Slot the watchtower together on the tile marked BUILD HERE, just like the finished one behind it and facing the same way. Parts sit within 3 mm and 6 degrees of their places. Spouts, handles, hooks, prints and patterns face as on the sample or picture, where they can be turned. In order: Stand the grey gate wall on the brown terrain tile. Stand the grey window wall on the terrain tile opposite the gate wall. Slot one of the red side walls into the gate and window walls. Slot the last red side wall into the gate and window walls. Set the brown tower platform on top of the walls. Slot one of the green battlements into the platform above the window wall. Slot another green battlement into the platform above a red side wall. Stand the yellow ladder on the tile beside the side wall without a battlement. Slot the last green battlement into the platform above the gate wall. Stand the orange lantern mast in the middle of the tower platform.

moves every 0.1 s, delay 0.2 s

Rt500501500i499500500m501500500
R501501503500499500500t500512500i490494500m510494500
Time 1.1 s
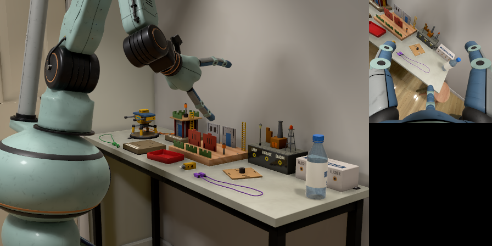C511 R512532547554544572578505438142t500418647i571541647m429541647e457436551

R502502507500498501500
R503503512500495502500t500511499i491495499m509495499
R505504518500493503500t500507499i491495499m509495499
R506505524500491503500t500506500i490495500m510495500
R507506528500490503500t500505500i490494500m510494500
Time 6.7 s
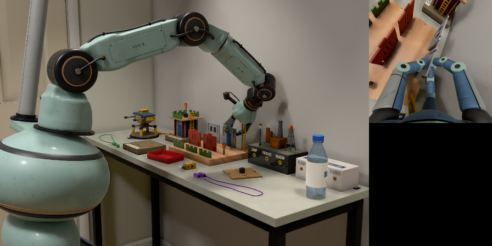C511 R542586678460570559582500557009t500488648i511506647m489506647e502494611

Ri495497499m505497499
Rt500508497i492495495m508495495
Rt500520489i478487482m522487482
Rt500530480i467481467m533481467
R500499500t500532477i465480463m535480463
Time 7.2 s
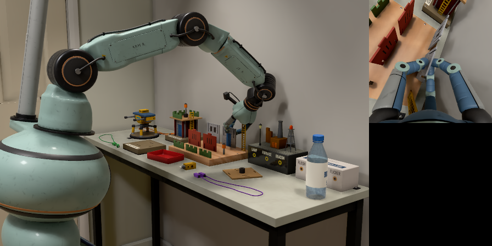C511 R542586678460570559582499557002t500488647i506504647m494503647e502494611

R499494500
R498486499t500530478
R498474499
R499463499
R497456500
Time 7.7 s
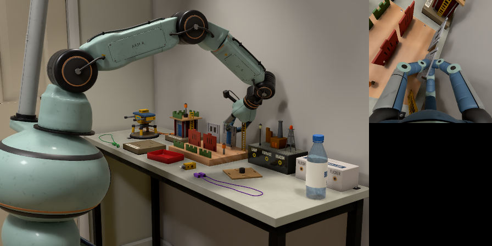C511 R542582678460570559582499557000t500491645i505504645m495503645e501490610

R491453501
R477461503
R464473505
R455491506
R451504506
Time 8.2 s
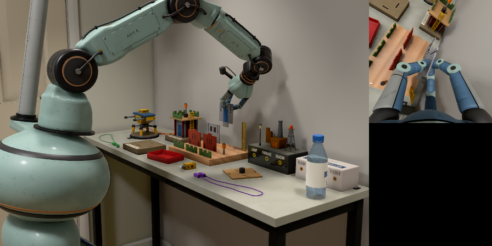C511 R535561679460570559583499556000t500491645i505504645m495503645e491471608

R450511506
R450512506
R451512506
R451512506
R450513506
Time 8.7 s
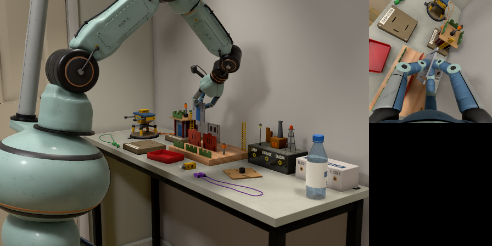C511 R508564683460570559583499556000t500491645i505504645m495503645e480459611

R450513506
R450512506
R450512505
R450512506
R450512506
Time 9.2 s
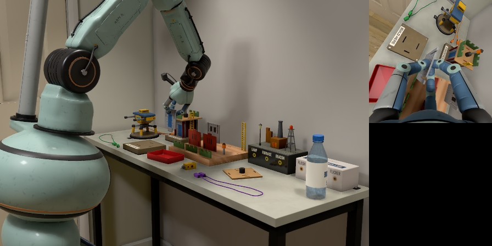C511 R481570686460570559583499556000t500491645i505504645m495503645e471455615

R455513505
R462514504
R476514503
R490512501
R498508500
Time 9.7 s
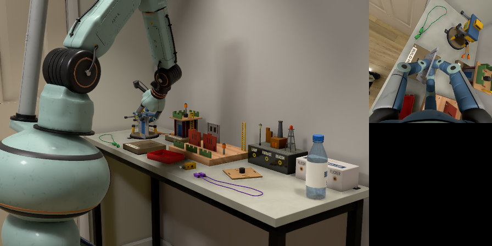C511 R457578689460570559582499557000t500491645i505504645m495503645e465455621

hold
hold
hold
R498501500500500499500
R497502500500499497500
R497502501
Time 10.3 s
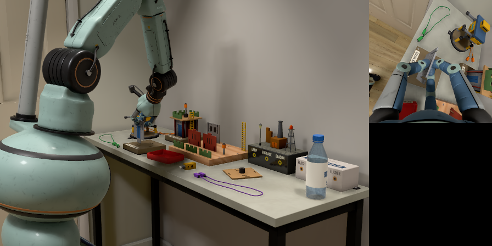C511 R456580689460570559582499557000t500491645i505504645m495503645e465457623

R499503501
R500505500
R500505500
R500504500
R500505500
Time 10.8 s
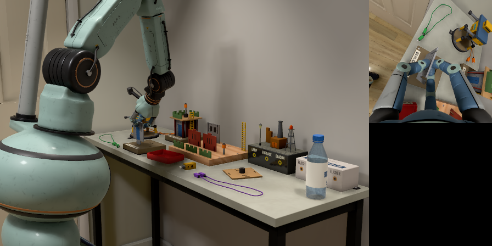C511 R455582689461571559582497557000t500491645i505504645m495503645e465458624

R500506500
R500508500
R500509500
R500510500
R499509500
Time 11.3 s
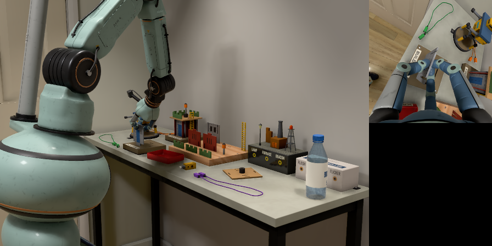C511 R455585689461571559582497557000t500491645i505504645m495503645e467460626

R499507501
hold
Rm533480465
Rt500529479
hold
Rt500523485i472483475m527484475
R500503500t500508496i489494493m510494493
R500501500t500499500i501500500m499500500
Rt500497500i502501500m498501500
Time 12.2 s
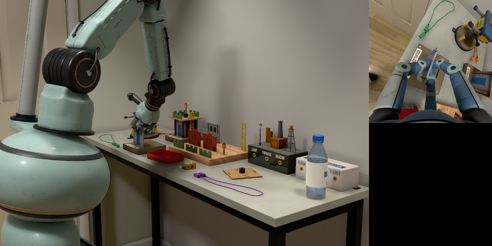C511 R455587689461571559582497557000t500491645i505504646m495504645e467461627

Rt500496500i504502500m496502500
Rt500492500i508504500m492504500
Rt500491500
Rt500496501m494503501
R500498500t500500501i503501501
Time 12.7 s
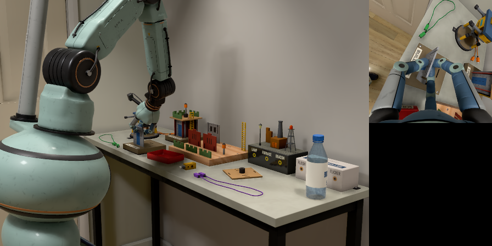C511 R455588689461571559582497557012t500484646i511507646m489507646e467461627

R500493500
R501485500m499500500
R507473501
R516465502m499500500
R532473504
